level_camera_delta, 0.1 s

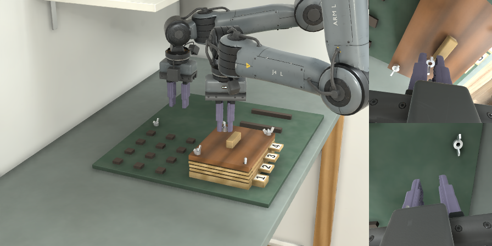R -21 663 1611, 1 100 0, -94 1 34, 28. L 92 615 1345, 0 100 0, 100 0 -6, 14. Base. Camera 737, 0 41 91, 100 1 0

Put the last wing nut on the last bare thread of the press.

R456506487499498501500 L520493454500490500494 B500500500
